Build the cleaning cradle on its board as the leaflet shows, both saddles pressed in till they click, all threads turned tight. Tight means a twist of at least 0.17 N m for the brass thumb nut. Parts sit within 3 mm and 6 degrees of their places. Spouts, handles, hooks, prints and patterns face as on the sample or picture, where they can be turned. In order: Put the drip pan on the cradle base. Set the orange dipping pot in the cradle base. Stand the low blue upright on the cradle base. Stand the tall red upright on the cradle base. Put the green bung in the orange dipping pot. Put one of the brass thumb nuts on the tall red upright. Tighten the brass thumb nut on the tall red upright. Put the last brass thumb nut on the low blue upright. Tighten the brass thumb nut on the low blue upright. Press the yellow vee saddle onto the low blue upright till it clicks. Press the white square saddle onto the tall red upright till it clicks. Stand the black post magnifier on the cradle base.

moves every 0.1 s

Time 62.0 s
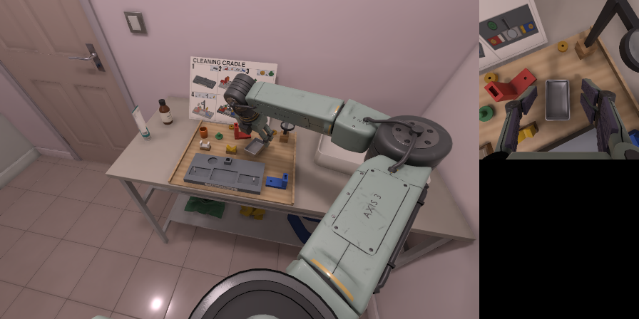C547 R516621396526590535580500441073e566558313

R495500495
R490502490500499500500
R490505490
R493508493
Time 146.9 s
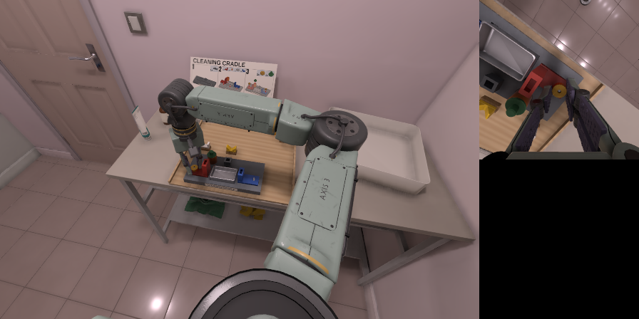C547 R462625364499600500405500469023e545567330

R500501499500556500500
R500501499500556500500
R500501499500557500500
R499501499499556500500
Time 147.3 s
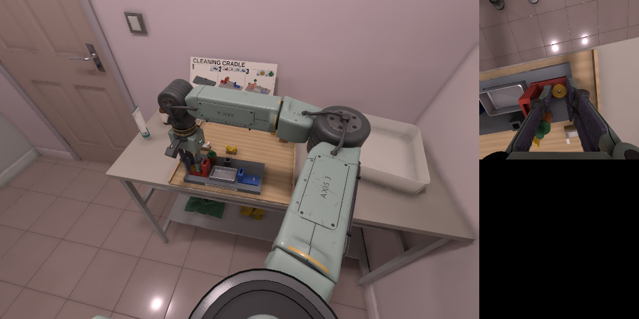C547 R462625364500600501409499540023e546564329

R499501499499556500500
R499501499500556500500
R499501500500556500500
R499501500500556501500
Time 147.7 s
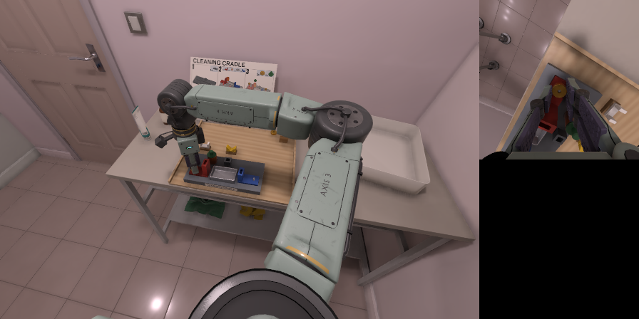C547 R462625364500600500478500598023e545561329

R498501500500554501500
R498501500500541500500
R498501500500527500500
R499501501500520501500
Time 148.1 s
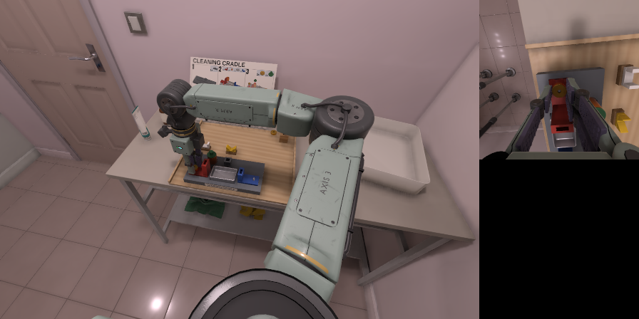C547 R462625364501600500533500595023e545559329

R499501501500519501500
R499501501500519501500
R498501501500521500500
R498501501500533500500
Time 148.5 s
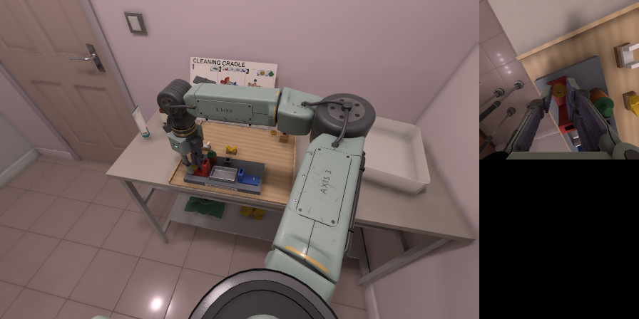C547 R462625364501600500561500580023e545558329

R498501501500547501500e500497499
R499501501501555501500
R499501501500556501500
R499501502500556500500
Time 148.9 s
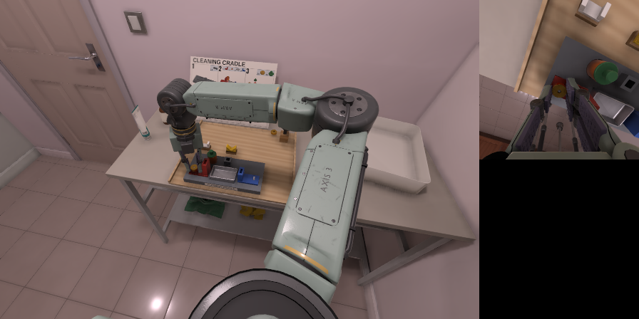C547 R461624364500600500598500522023e544554328

R499501502500556500500
R499501502501556500500
R499501502501554500500
R500501501500541500500
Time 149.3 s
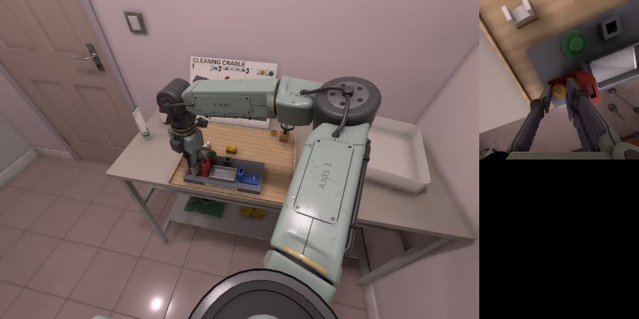C547 R461625364500600500582500443023e543550328

R500501501500526500500
R500501501500520500500
R500501501500519500500e500500500
R500501501500519500500
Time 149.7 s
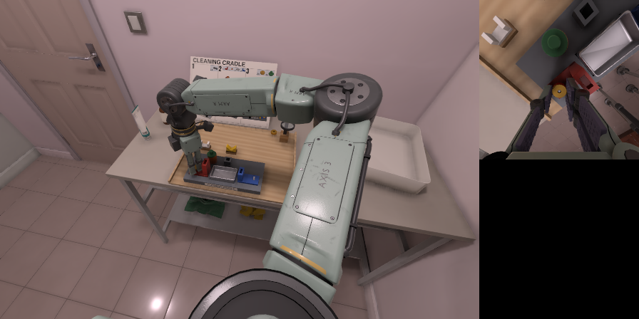C547 R461625364500600500558500419023e543548327

R500501501500520500500
R500501501500524500500
R500501501500522500510
R500501501500495500505
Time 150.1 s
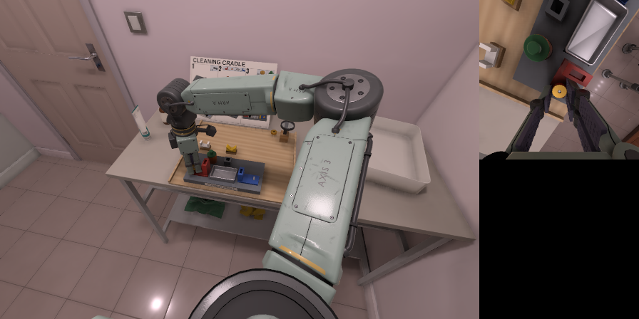C547 R461625364500600500530500405026e542546327

R500500500500462500500
R500500500501447500500
R500500500501445500500
R500500500500444500500
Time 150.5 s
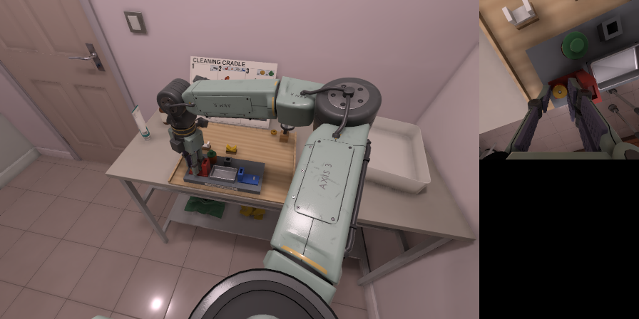C547 R461625364500600501582501443028e543550328

R500500500500444500500
R500500500500443500500
R500500499500443500500
R500500500500444500500
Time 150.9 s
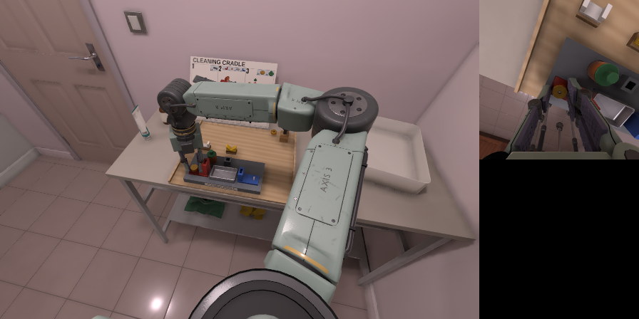C547 R461625364500600500595500532028e544554328

R500500500501444500500
R500500500501443500500
R500500499500443499500
R500500500500443499500
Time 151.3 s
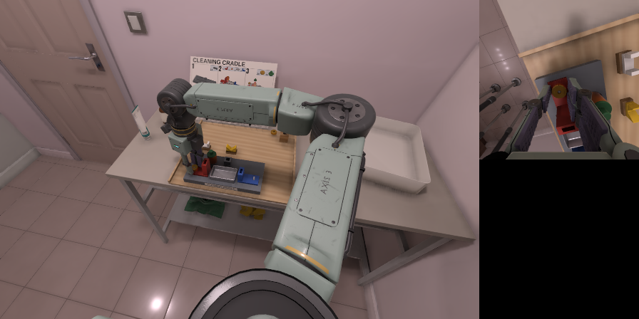C547 R461625364500600500539500592028e545558329

R500500500500444500500
R501500500500443500500
R500500500500442500500e502511501
R500500500500444500500
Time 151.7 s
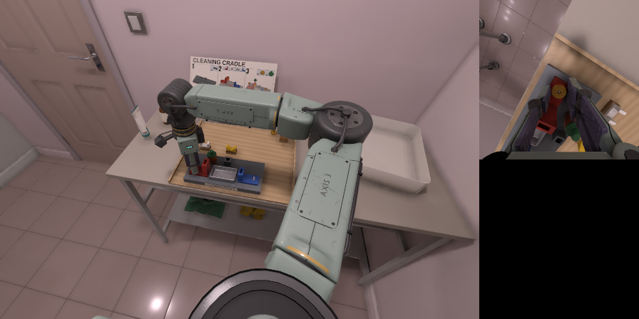C547 R461625364500600500458500591028e545562329

R500500500500444500500
R500500500500444500500
R500500500501443500500
R500500500501443500500
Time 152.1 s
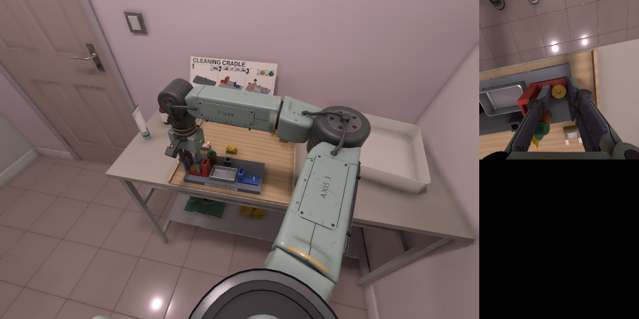C547 R462625364499600501405499530028e546564329

R500500500500444499500
R500500501500444499500
R500500501500444500500
R500500500500455500500
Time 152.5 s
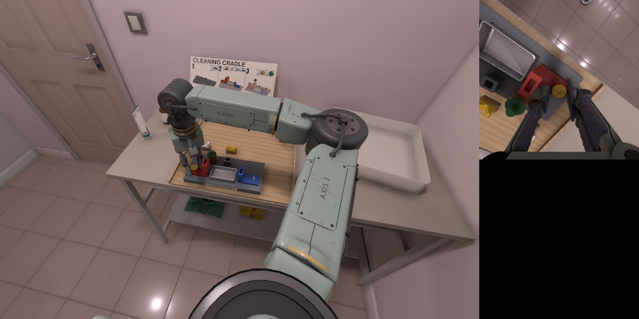C547 R462625364500600500412500452028e545566330

R500500500500466500500
R500500500500480500500
hold
hold
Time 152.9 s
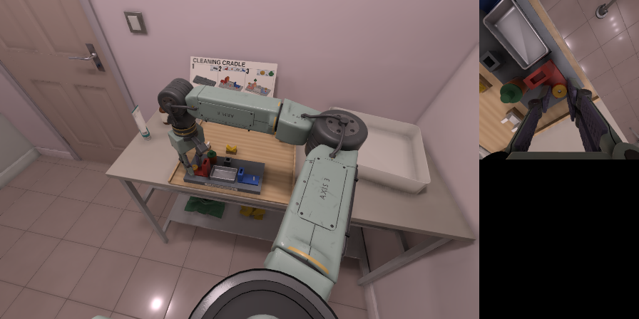C547 R462625364500600500427500432028e545567330

hold
R500500500500523500491
R500500500500546500500e500499500
R500500499500556500500
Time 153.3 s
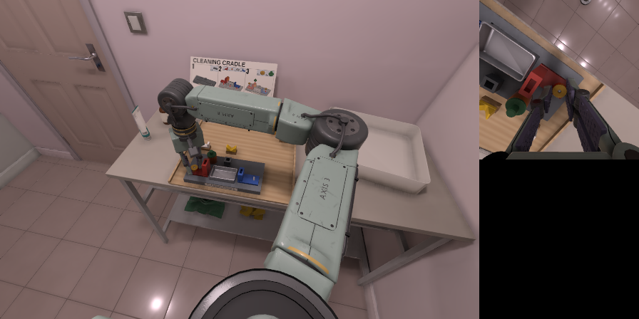C547 R462625364500600500409500460023e545566330

R500500499500556500500
R500500499500556500500
R499500499500557500495
R499500499500557500500
